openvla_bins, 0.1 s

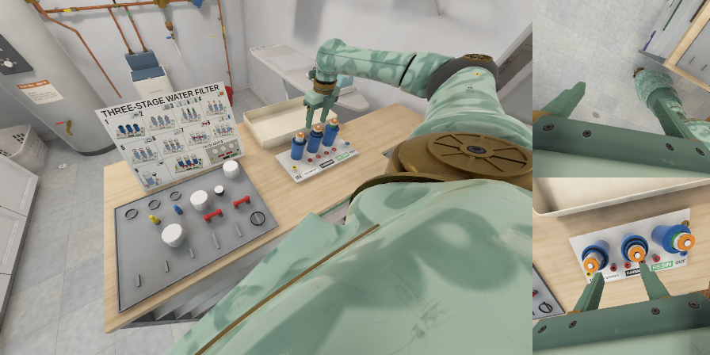R 185 -207 660, 3 60 80, 87 -41 28, 57. L -527 303 72, 0 61 79, 73 -54 42, 110. Base. Head -43 52. Camera 576, 0 -61 -79

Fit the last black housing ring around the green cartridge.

117 140 119 128 127 128 133 128 128 128 128 128 128 255 128 128 128 128 128
